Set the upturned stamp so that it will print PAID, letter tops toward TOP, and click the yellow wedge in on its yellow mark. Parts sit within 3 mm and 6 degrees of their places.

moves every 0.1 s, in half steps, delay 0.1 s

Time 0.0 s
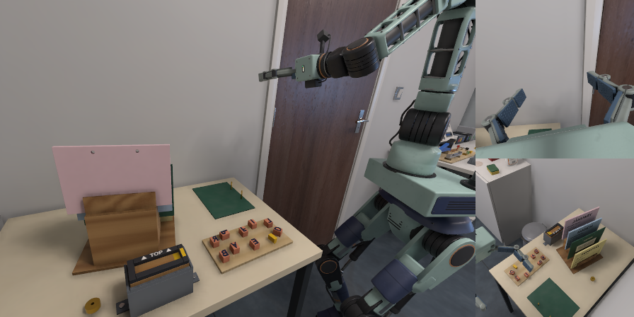C521 R531497445446518582582490556138e639437414

hold
B500501500
B501503499
B502507497
B503511496
B503514494
B504517493
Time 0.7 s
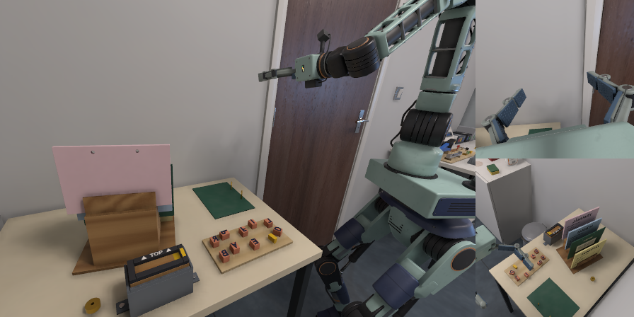C521 R531497443446518583582490556138e638437412

B505520492
B505523491
B506526490
B507528489
B508531488
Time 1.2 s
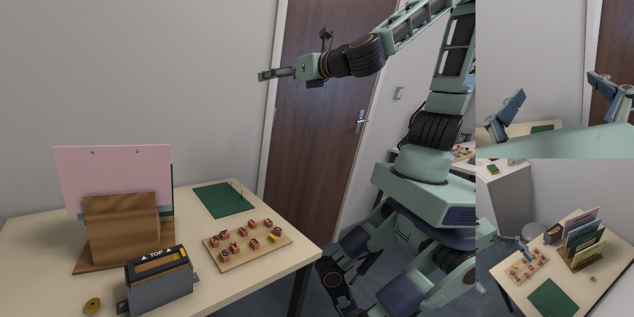C521 R530497435449518584584490553138e637437401

B508533487
B508535486
B509535486
B509537486
B510538485
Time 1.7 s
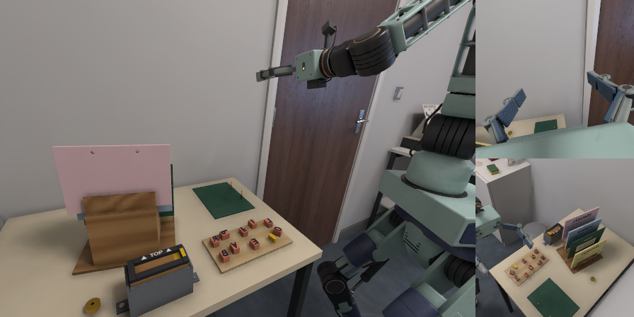C521 R529497423453518587587490549138e633437383

B509538485
B510539484
B510539485
B510539485
B509538485
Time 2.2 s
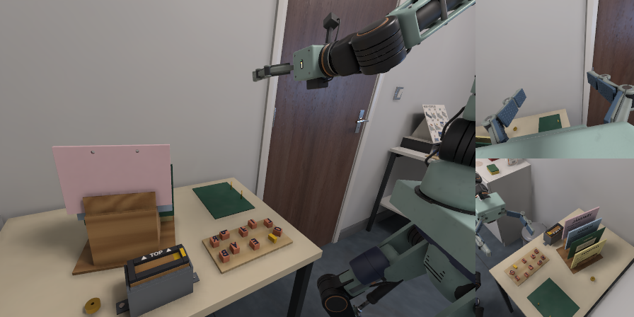C521 R526497409458518589589490544138e627437363

B509537485
B509536486
B508533487
B508532487
B507530488
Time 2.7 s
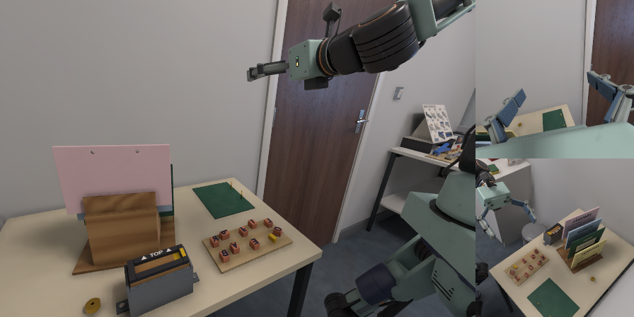C521 R522497396463518591592490539138e621437345

B507527489
B506525490
B505522491
B504519493
B504516494
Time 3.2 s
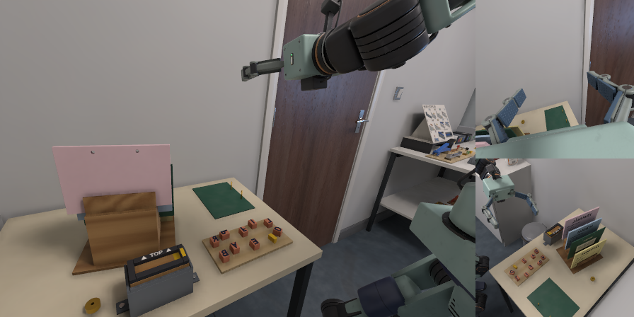C521 R519497387467518593593490535138e616437331

B503513495
B503510496
B502506498
hold
hold
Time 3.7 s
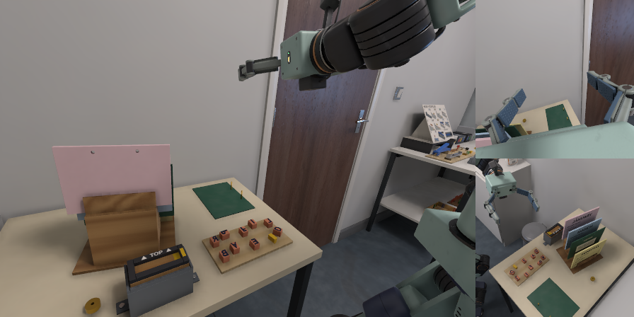C521 R517497382469518593594490533138e614437325

hold
hold
R486504502502494499500
R469508506501488497500
R449516509502480495500
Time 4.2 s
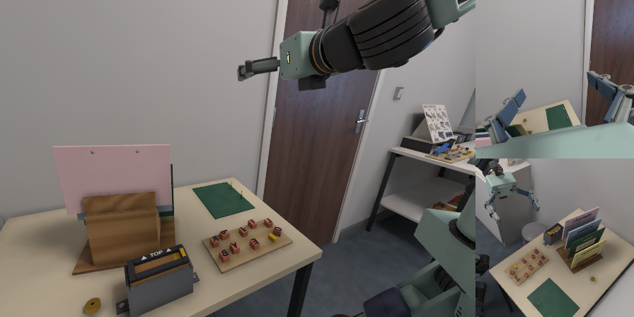C521 R516497383467517593593490535138e613437325

R433526512502472490500
R421542511501464484500
R418558508499458480500
R424576503497454475500
R437592499492456470500
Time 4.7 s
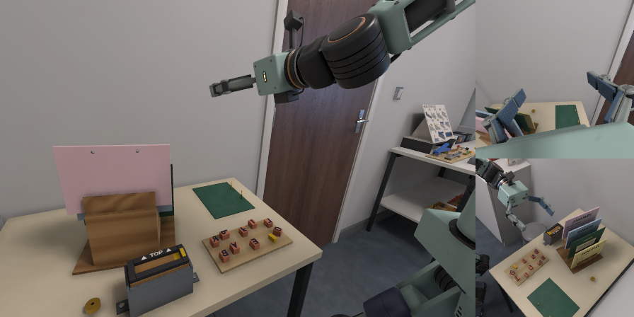C521 R498506385445521581578479558138e607439324

R455610495490456465500
R475620494488458461500
R498626492485460459500
R518626491482464458500
R540622490482468458500
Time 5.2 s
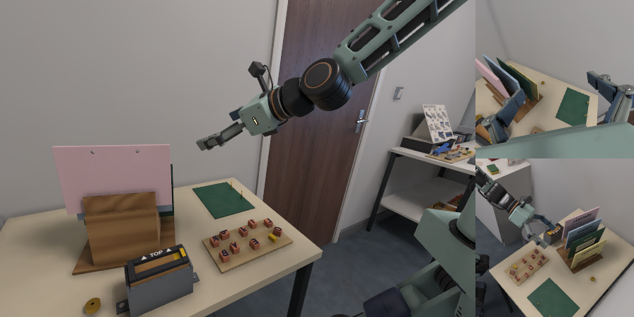C521 R488535385430548554541465584138e597441326

R553616490482472458500
R564602490481476460500
R568590490482478462500
R565570493484482468500
R555554494487488473500
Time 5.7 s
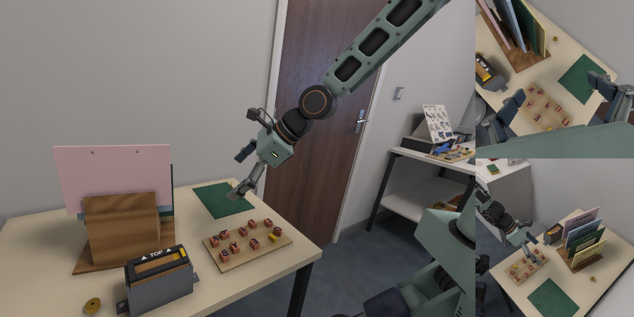C521 R502565382445579527506471596138e593443339

R540538496491492482500
R527524496494494487500
R515512499
hold
R500500500
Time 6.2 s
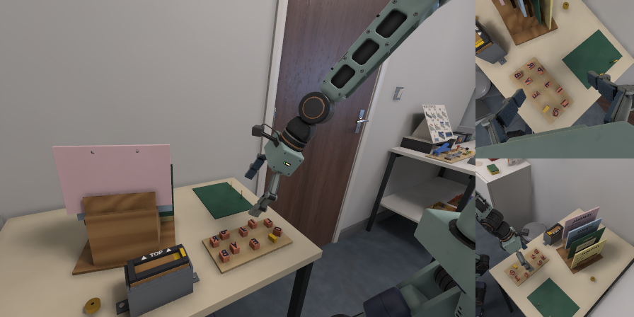C521 R512575381456588517494478597138e593444346

hold
R502502499501500497460
R508506498506492490460
R516510497514484482460
R527518496520474468460
R538524495526464457460e456512446
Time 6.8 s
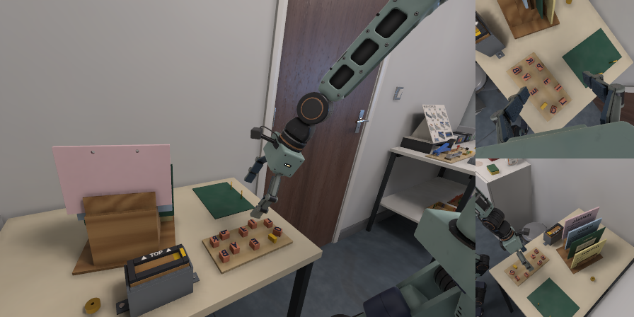C521 R514576381461590519487474596118e591445342

R541526498529456449460e454518451
R547528500528454442460
R547528495523454438460
R547528495517454439472
R543526497512456441500
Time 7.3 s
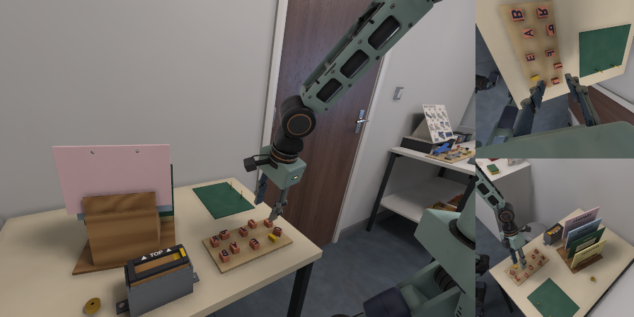C521 R526583380497594534437472573046e578450329

R539526497509462445500
R527528496506474462500
R514528498502486481500
R505518497
R501506497499500498500
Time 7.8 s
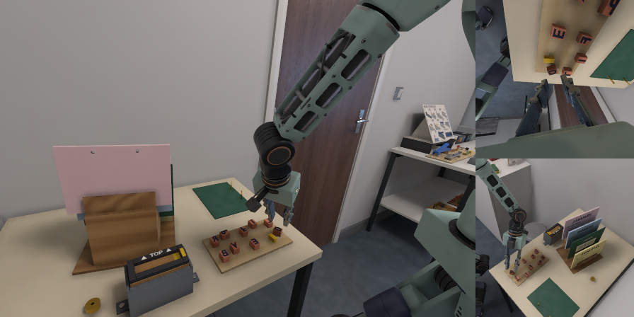C521 R534591379524587544413499549032e565459326

hold
hold
R500516500500498500500
R500530500500494500500
R500532500
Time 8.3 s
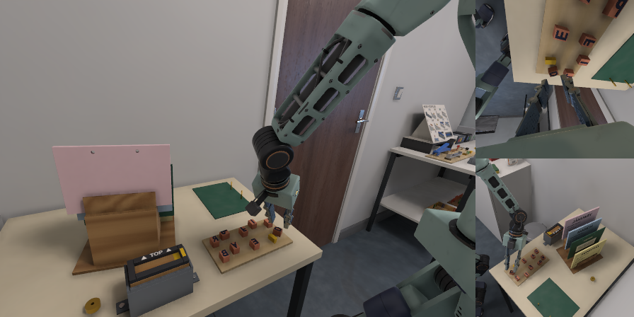C521 R534593379524587544412500548032e564461325

R500526500500498500468
R500516500
hold
hold
hold
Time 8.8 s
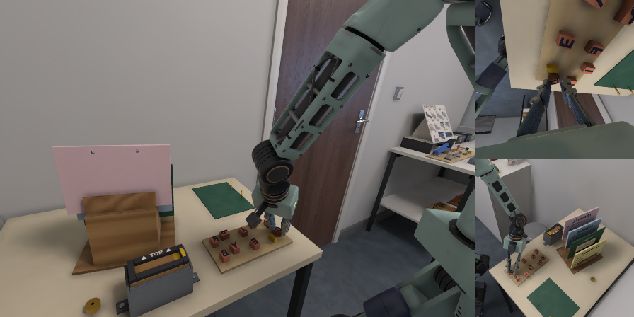C521 R534598379523586544411500546023e561464325

hold
R500498500
R500482500
R497466499498498501500
R483450488492484497500
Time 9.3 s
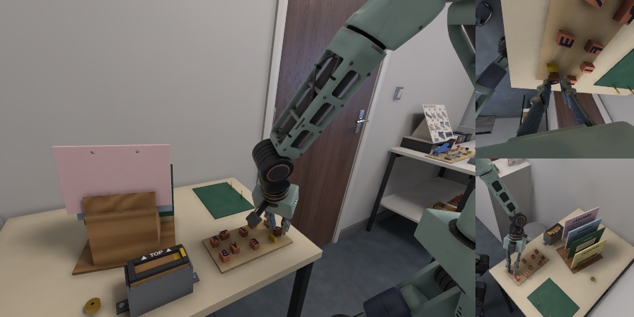C521 R534597379523587544411500546023e562463325

R465444477484466494500e544460528
R445458464477450493500e539468535
R435474456472438493500e527480534
R430482451473430495500e522486532
R431482453477430498500e517488532
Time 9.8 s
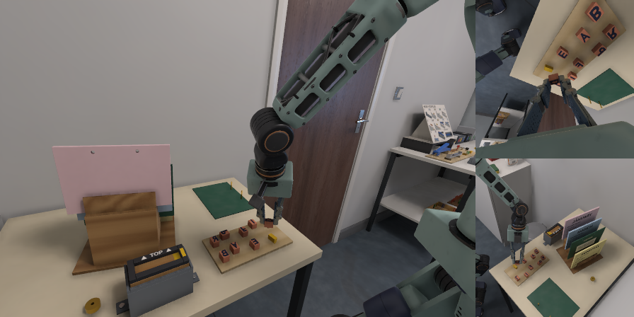C521 R524586371513592536401509511023e571455331

R428482452480428501500
R430482451481428502500
R430482451484428503500
R430482451487426506500
R433484452491426509500
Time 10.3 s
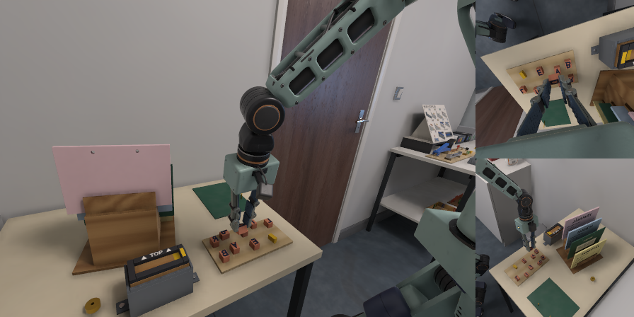C521 R506581359495597523413507451023e574453339

R430482451493426512500
R430480451495426513500
R430482451499426516500
R431482453502428519500
R431482453503430521500e493518541
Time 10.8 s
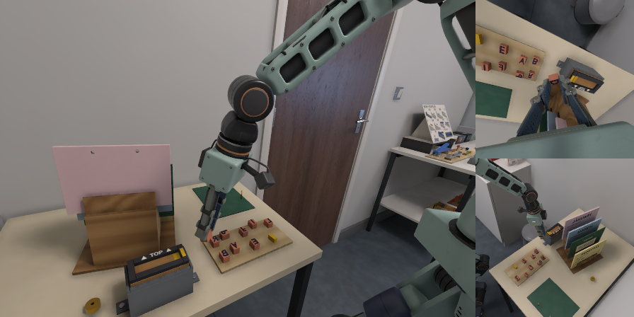C521 R486575345474596505471497404023e574455347

R430480451507428523500e489522543
R430482451510430526500e486526540
R435486451513434527500
R443492459512442525500
R461508474509462518500
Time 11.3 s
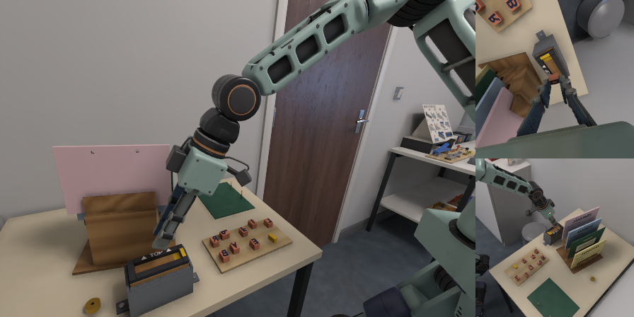C521 R467571332456589490535506407023e570461357

R481522487504482509500
R495520494
hold
R503500501500500500500
hold
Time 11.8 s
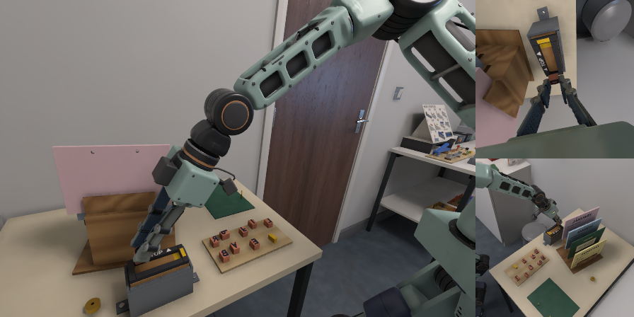C521 R462574328451586485551514415023e567465359

R500502500
R499510503
R498518505
R500520504
R500516500
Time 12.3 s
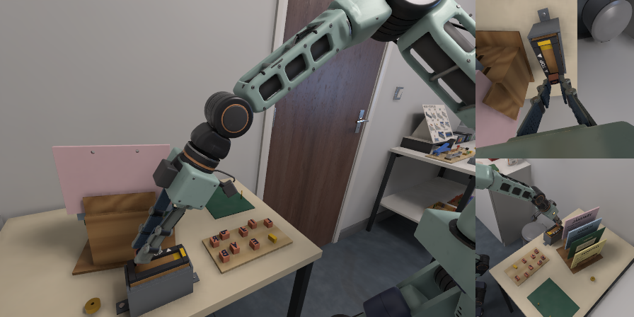C521 R461576329451586485551514415023e566466359

R500514500
R501512502
R500508500
R501504497
R497504499491500495500
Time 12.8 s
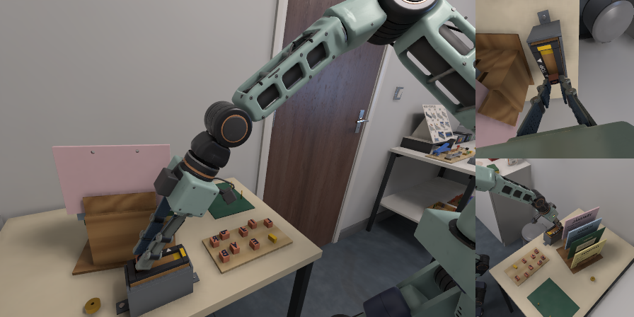C521 R462579329451586485551514415023e565468359

R494506501485500492500
R493510503482500491500
R495508503486500493500
R496506502
R498502501497500499500
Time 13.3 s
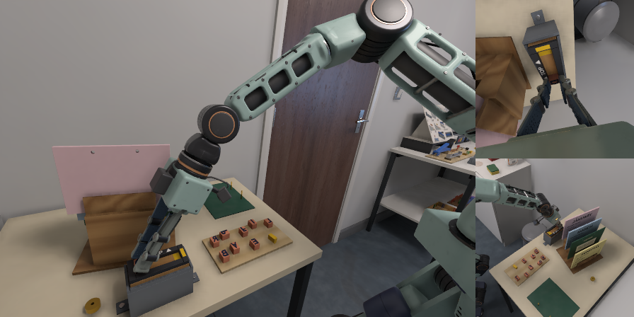C521 R460581329456587476551502414023e563475369

hold
hold
R500504500
R500506500500500500511
hold
hold
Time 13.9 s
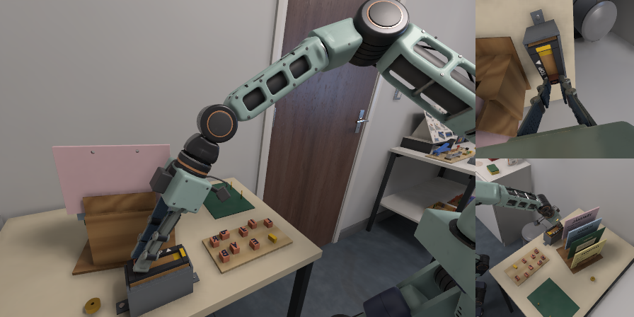C521 R460581329457586474551500414024e563476370

hold
R500502500
R500486500
R501468502499502498500
R511446513493516495500
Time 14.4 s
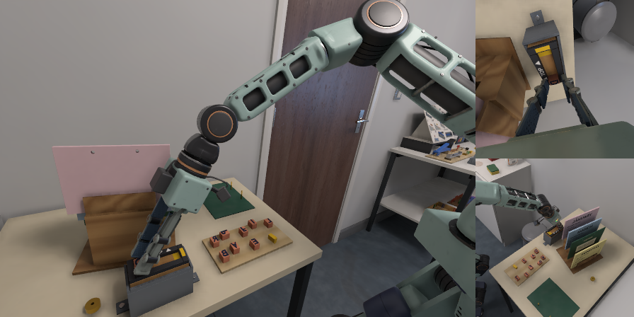C521 R460581329457586474551500414034e563476370

R526442527484534490500
R539466539475550485500
R547496548469562482500
R550514554465566479500
R553514555465568479500
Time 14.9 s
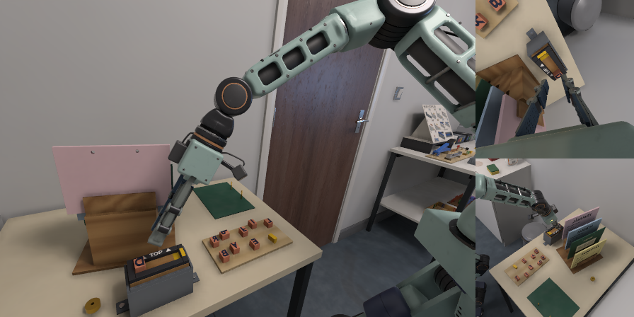C521 R468571337457587475517480403034e573466370

R553514555465568479500
R552514553465568479500
R550514554465568479500
R550514554467568478500
R549512552467566478500e532492516
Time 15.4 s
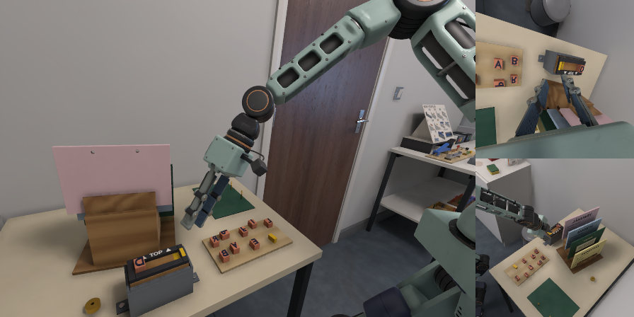C521 R482575352457586474452453426034e583461374

R551514551467566478500e531494518
R553514555465566479500e530492512
R549512552465566479500e526492508
R551514551467566478500e523494507
R552514553467566478500
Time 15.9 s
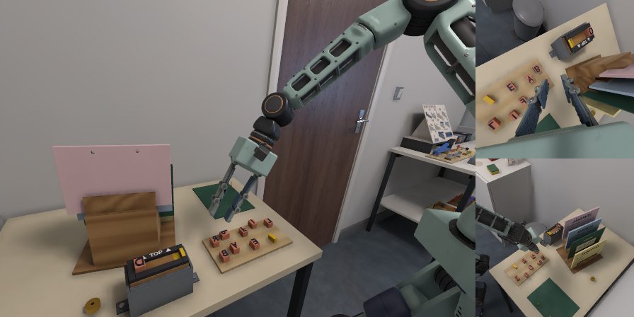C521 R496578366457586473413453487034e591459377

R552514553467566478500
R550512554467566478500
R549514552467566478500
R551516551467566478500
R547528546470560479500
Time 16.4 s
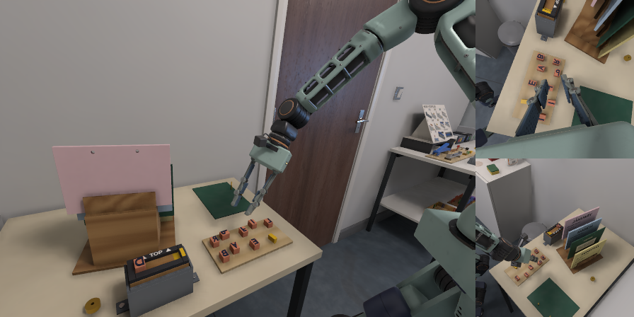C521 R510582381458586472419478555034e597458379

R539540539476552483500
R523542525486530489500
R510536511495512494500
R502522504499504498500
hold
